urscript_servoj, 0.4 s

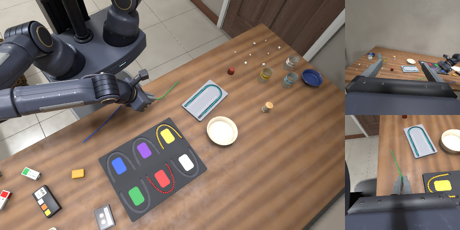R joints 32 59 69 110 121 -43 -22, 439 18 76, 8 63 -78, 99 -12 0, 4. L joints 37 -26 -57 130 60 86 54, 206 404 278, 98 -18 -7, -17 -98 11, 110. Torso joints 420. Camera 777 -225 775, -30 33 -89, 65 75 6
servoj([0.5668, 1.0288, 1.1984, 1.9204, 2.1067, -0.7507, -0.3846]) # right
rq_move(245) # right
servoj([0.6451, -0.4592, -0.9872, 2.2742, 1.0434, 1.5090, 0.9385]) # left
rq_move(0) # left
set_torso([0.420])

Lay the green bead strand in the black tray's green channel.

servoj([0.5024, 0.8235, 1.3099, 1.8655, 2.2422, -0.8817, -0.2049]) # right
rq_move(255) # right
